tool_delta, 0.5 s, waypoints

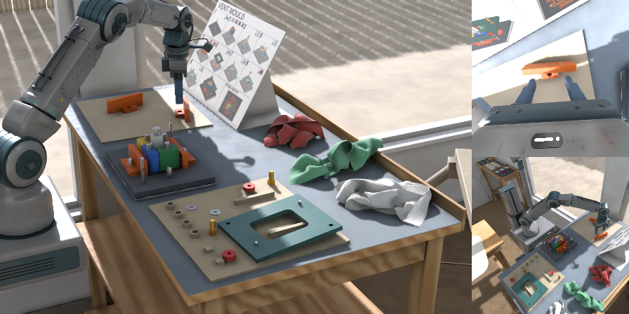R -165 756 2010, 0 100 0, 11 0 -99, 60. Base. Camera 1674, 0 43 90, 100 0 0

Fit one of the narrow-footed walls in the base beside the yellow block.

R500498549 B500500500
